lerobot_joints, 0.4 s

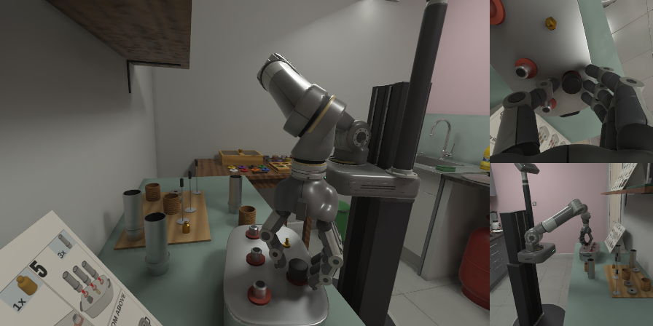R joints -17 58 69 94 -81 83 -86, 342 510 130, 0 0 -100, -95 32 0, 44, tips 0 -35 176, 30 33 178, 0 33 178, -30 32 178. Torso joints 742. Base. Camera 446 896 419, 2 -97 -24, -100 -3 4
{"j1.pos": -17.0, "j2.pos": 58.0, "j3.pos": 69.1, "j4.pos": 94.2, "j5.pos": -81.0, "j6.pos": 83.1, "j7.pos": -86.3, "grip.pos": 29, "thumb_x.pos": 0.0, "thumb_y.pos": -34.9, "thumb_z.pos": 176.0, "index_x.pos": 30.3, "index_y.pos": 32.6, "index_z.pos": 178.1, "middle_x.pos": 0.0, "middle_y.pos": 32.8, "middle_z.pos": 177.8, "ring_x.pos": -30.3, "ring_y.pos": 32.3, "ring_z.pos": 177.9, "t1.pos": 742.0, "forward.pos": 0.0, "left.pos": 0.0, "turn_left.pos": 0.0}

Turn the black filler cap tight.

{"j1.pos": -17.0, "j2.pos": 58.7, "j3.pos": 69.9, "j4.pos": 94.1, "j5.pos": -82.7, "j6.pos": 83.8, "j7.pos": -130.3, "grip.pos": 29, "thumb_x.pos": 0.0, "thumb_y.pos": -35.5, "thumb_z.pos": 175.9, "index_x.pos": 30.3, "index_y.pos": 32.3, "index_z.pos": 178.3, "middle_x.pos": 0.0, "middle_y.pos": 32.9, "middle_z.pos": 177.7, "ring_x.pos": -30.3, "ring_y.pos": 32.6, "ring_z.pos": 178.0, "t1.pos": 742.4, "forward.pos": 0.0, "left.pos": 0.0, "turn_left.pos": 0.0}
